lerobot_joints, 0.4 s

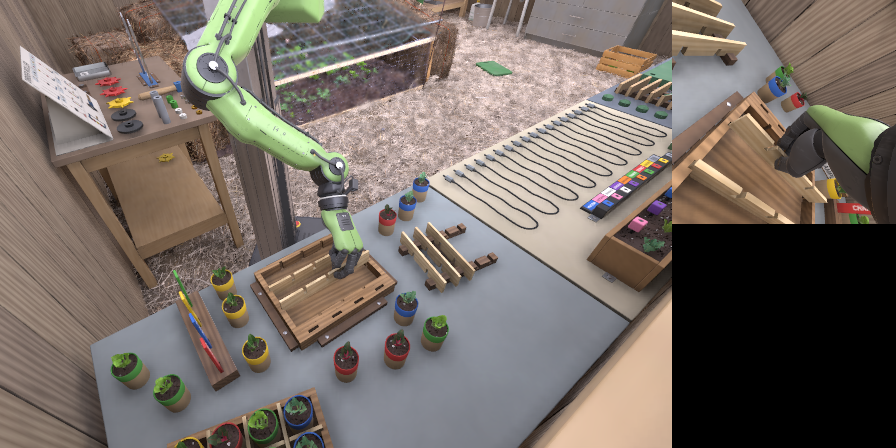R joints -39 58 94 -57 81, 229 -591 881, -24 -28 -93, 64 -77 6, 1, tips 15 38 125, 24 53 126, 6 55 125, -10 42 56. Torso joints 861. Base. Camera 282 -1067 1485, -8 71 -69, 99 10 -2
{"j1.pos": -38.8, "j2.pos": 57.9, "j3.pos": 93.8, "j4.pos": -57.5, "j5.pos": 81.0, "grip.pos": 1, "thumb_x.pos": 14.9, "thumb_y.pos": 37.7, "thumb_z.pos": 124.5, "index_x.pos": 24.1, "index_y.pos": 53.4, "index_z.pos": 125.7, "middle_x.pos": 5.7, "middle_y.pos": 54.6, "middle_z.pos": 125.2, "ring_x.pos": -9.9, "ring_y.pos": 42.1, "ring_z.pos": 56.0, "t1.pos": 860.7, "forward.pos": 0.0, "left.pos": 0.0, "turn_left.pos": 0.0}

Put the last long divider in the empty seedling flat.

{"j1.pos": -37.9, "j2.pos": 57.0, "j3.pos": 93.7, "j4.pos": -58.4, "j5.pos": 79.3, "grip.pos": 1, "thumb_x.pos": 16.8, "thumb_y.pos": 51.1, "thumb_z.pos": 120.2, "index_x.pos": 22.2, "index_y.pos": 45.9, "index_z.pos": 122.9, "middle_x.pos": 5.4, "middle_y.pos": 48.8, "middle_z.pos": 122.4, "ring_x.pos": -9.9, "ring_y.pos": 42.1, "ring_z.pos": 55.9, "t1.pos": 860.7, "forward.pos": 0.0, "left.pos": 0.0, "turn_left.pos": 0.0}
